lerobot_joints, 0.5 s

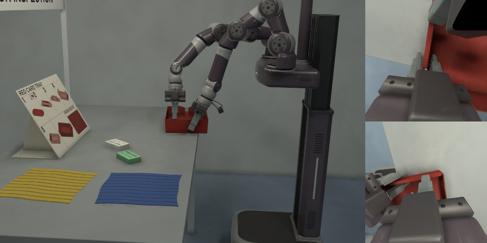R joints -29 80 -2 57 -153 -40 95, 518 143 75, -2 32 -95, 100 7 0, 0. L joints -16 21 94 48 -106 16 122, 438 146 28, 42 17 -89, 8 -99 -15, 26. Torso joints 782. Base. Camera 266 2083 580, 11 -96 -26, -99 -11 1
{"right_j1.pos": -29.3, "right_j2.pos": 79.5, "right_j3.pos": -1.6, "right_j4.pos": 57.4, "right_j5.pos": -153.0, "right_j6.pos": -39.8, "right_j7.pos": 94.9, "right_grip.pos": 0, "left_j1.pos": -15.5, "left_j2.pos": 20.8, "left_j3.pos": 93.9, "left_j4.pos": 48.4, "left_j5.pos": -106.2, "left_j6.pos": 16.5, "left_j7.pos": 122.2, "left_grip.pos": 28, "t1.pos": 782.3, "forward.pos": 0.0, "left.pos": 0.0, "turn_left.pos": 0.0}

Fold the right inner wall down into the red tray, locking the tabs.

{"right_j1.pos": -29.3, "right_j2.pos": 75.1, "right_j3.pos": -0.8, "right_j4.pos": 61.7, "right_j5.pos": -154.0, "right_j6.pos": -39.2, "right_j7.pos": 95.8, "right_grip.pos": 0, "left_j1.pos": -15.6, "left_j2.pos": 20.3, "left_j3.pos": 94.2, "left_j4.pos": 48.6, "left_j5.pos": -106.2, "left_j6.pos": 16.6, "left_j7.pos": 122.4, "left_grip.pos": 28, "t1.pos": 781.9, "forward.pos": 0.2, "left.pos": 0.1, "turn_left.pos": 0.0}
